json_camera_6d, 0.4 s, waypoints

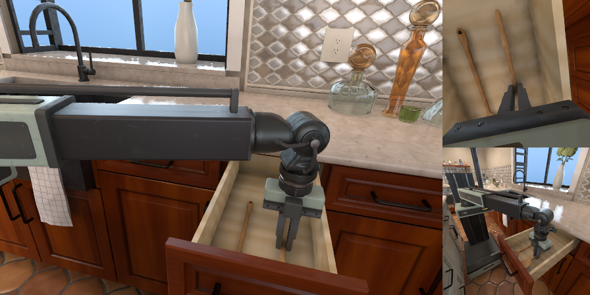R 137 207 566, -4 91 42, 97 14 -20, 10. Camera 1201, 4 -91 -42
{"arm": {"position": [0.137, 0.207, 0.566], "rotation": [0.243, -0.397, 0.885, 0.969, 0.140, -0.203], "gripper": 0.010}}

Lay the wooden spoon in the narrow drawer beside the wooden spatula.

{"arm": {"position": [0.136, 0.222, 0.573], "rotation": [0.243, -0.396, 0.886, 0.969, 0.140, -0.203], "gripper": 0.000}}
